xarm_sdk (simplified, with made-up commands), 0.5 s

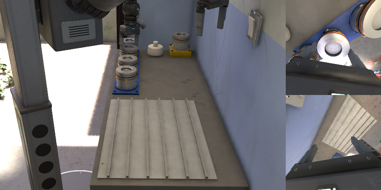R 419 -403 408, 0 0 -100, -97 -26 0, 110. L 491 317 108, -6 1 -100, -97 -25 6, 98. Base. Camera -282 -1169 700, 44 76 -47, 87 -50 2
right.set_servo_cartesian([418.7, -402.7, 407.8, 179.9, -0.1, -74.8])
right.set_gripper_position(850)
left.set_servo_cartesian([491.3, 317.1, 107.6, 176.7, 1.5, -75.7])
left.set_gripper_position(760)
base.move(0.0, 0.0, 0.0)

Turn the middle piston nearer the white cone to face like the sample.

right.set_servo_cartesian([416.9, -402.9, 408.4, 180.0, -0.1, -74.8])
left.set_servo_cartesian([488.5, 317.0, 111.9, 179.8, -0.3, -75.7])
left.set_gripper_position(641)
